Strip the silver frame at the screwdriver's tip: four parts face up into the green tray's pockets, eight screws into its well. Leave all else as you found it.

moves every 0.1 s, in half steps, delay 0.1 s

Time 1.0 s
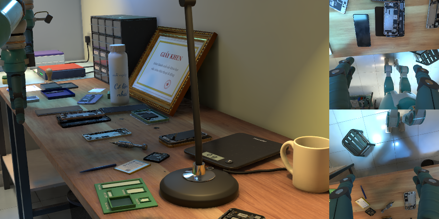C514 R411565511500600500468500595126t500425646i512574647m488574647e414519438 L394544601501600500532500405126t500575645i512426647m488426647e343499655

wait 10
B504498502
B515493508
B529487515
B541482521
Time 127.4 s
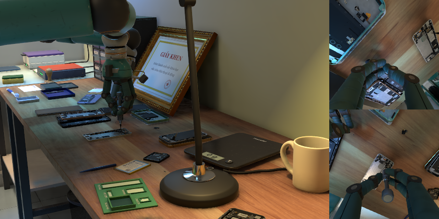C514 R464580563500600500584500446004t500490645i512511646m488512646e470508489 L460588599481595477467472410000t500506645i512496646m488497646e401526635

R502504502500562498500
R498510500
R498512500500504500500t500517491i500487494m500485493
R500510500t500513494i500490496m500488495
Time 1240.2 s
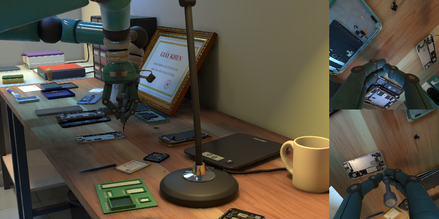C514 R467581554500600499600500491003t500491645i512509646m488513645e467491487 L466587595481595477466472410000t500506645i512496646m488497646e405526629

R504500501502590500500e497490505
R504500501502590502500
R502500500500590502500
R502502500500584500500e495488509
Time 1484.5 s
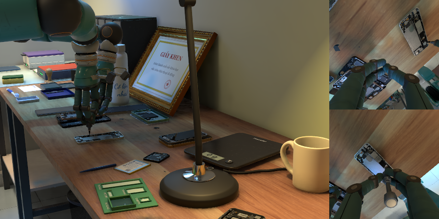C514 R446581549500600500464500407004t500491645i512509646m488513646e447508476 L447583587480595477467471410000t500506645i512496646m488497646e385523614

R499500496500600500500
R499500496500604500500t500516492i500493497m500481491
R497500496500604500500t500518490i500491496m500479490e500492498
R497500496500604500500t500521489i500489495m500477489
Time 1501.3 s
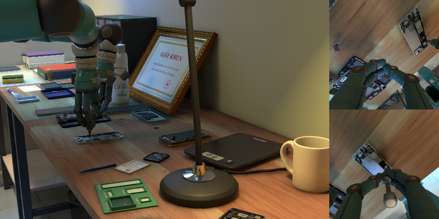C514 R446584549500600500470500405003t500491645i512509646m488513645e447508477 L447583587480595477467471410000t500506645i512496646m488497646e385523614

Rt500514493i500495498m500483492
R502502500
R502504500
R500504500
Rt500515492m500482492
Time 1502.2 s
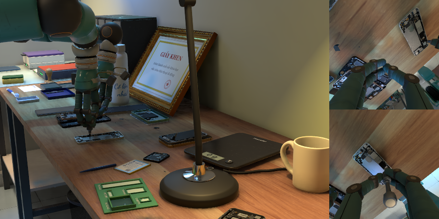C514 R446584549500600500470500405003t500491645i512509646m488513645e447508477 L447583587480595477467471410000t500506645i512496646m488497646e385523614

hold
hold
hold
hold
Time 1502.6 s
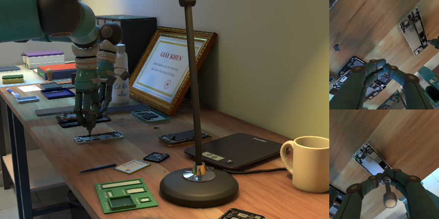C514 R446584549500600500470500405003t500491645i512509646m488513645e447508477 L447583587480595477467471410000t500506645i512496646m488497646e385523614

hold
hold
hold
hold
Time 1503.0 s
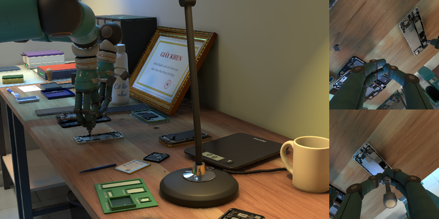C514 R446584549500600500470500405003t500491645i512509646m488513645e447508477 L447583587480595477467471410000t500506645i512496646m488497646e385523614

hold
R500500500
R500498500
Rt500518491i500492497m500479491
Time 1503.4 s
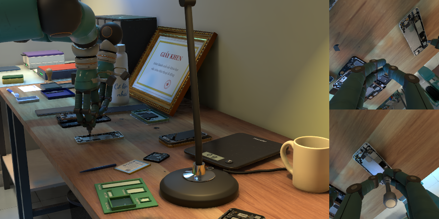C514 R446584549500600500470499405003t500491645i512509646m488513645e447508477 L447583587480595477467471410000t500506645i512496646m488497646e385523614

Rt500514493i500496498m500483492
R500500500
R500502500i500495498
R500504500
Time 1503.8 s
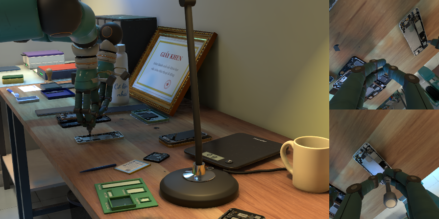C514 R446584549500600500470500405004t500490645i512509646m488513645e447508477 L447583587480595477467471410000t500506645i512496646m488497646e385523614

R500504500
Rt500515493i500494498m500482492
R500504500t500518491i500492497m500480491
Rt500520489i500490496m500478490
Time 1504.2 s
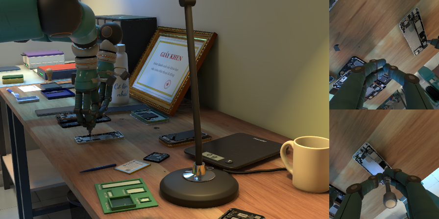C514 R446584549500600500470500405003t500491645i512509646m488513645e447508477 L447583587480595477467471410000t500506645i512496646m488497646e385523614

Rt500521489
hold
hold
hold
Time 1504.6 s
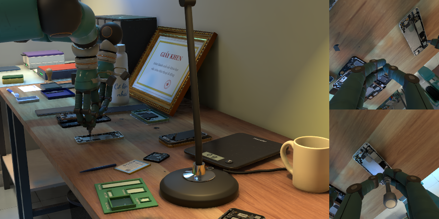C514 R446584549500600500470500405003t500491645i512509646m488513645e447508477 L447583587480595477467471410000t500506645i512496646m488497646e385523614

hold
hold
hold
hold
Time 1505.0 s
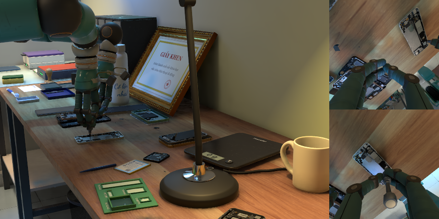C514 R446584549500600500470500405003t500491645i512509646m488513645e447508477 L447583587480595477467471410000t500506645i512496646m488497646e385523614

hold
hold
hold
hold
R500502500
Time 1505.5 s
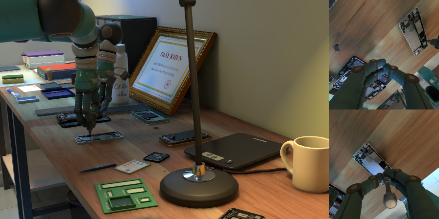C514 R446584549500600500470500405003t500491645i512509646m488513645e447508477 L447583587480595477467471410000t500506645i512496646m488497646e385523614

R500500500
R500498500
R500496500t500518491i500492497m500479491
R500492500t500514493i500495498m500482492
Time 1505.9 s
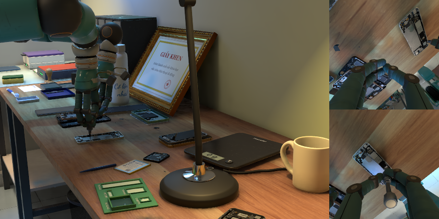C514 R446584549500600500470499405003t500491645i512509646m488513645e447508477 L447583587480595477467471410000t500506645i512496646m488497646e385523614

R500488500
R500486500500506500500
R500490498500542500500
R499496496500582500500e499492496
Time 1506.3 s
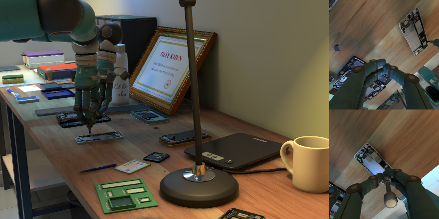C514 R446581549500600500465500406004t500491645i512509646m488513645e447507476 L447583587480595477467471410000t500506645i512496646m488497646e385523614

R499500496500600500500
R499500496500604500500t500516492i500493497m500481491
R497502496500604500500t500519490i500491496m500479490e499494496
R497500496502604500500t500521489i500490496m500477489
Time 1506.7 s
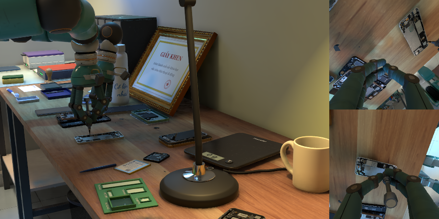C514 R446581548500600499411500454004t500491645i512509646m488513645e447506476 L447583587480595477467471410000t500506645i512496646m488497646e385523614

R498498498500604500500e499490496
R498500498500604500500
R498500500500604500500
R498500498500604500500e498490500
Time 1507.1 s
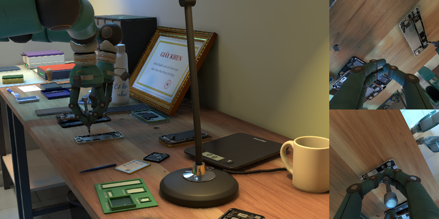C514 R445581548500600500404500528003t500491645i512509646m488513645e447505475 L447583587480595477467471410000t500506645i512496646m488497646e385523614

R496500499500604500500
R494498501500604500500
R494502501500604500500e499494506
R496500503500604500500
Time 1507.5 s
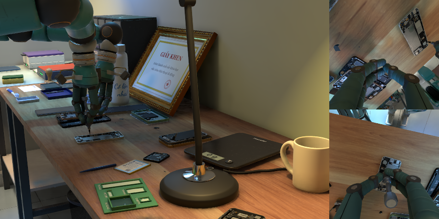C514 R444581548500600500442500582003t500491645i512509646m488513645e447503476 L447583587480595477467471410000t500506645i512496646m488497646e385523614

R499498504500604500500
R499498504502596500500e498492502
R498500502502562500500
hold
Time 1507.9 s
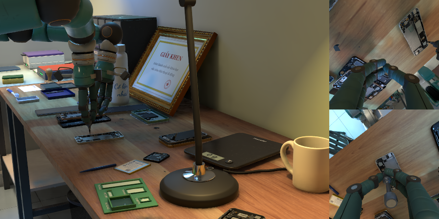C514 R444581548500600500519500598003t500491645i512509646m488513645e446501477 L447583587480595477467471410000t500506645i512496646m488497646e385523614

Rt500518491i500492497m500479491
Rt500514493i500495498m500482492
hold
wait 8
R500500502500544500500
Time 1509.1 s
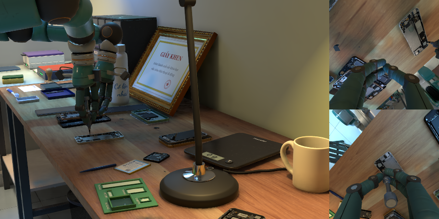C514 R444581548500600500523500597004t500491645i512509646m488513646e446501477 L447583587480595477467471410000t500506645i512496646m488497646e385523614

R501500504500588500500
R499500504500604500500t500515493i500494498m500481492e497488509
R501500504500604500500t500517491i500492497m500480491
R501498506500606500500t500520490i500490496m500478490
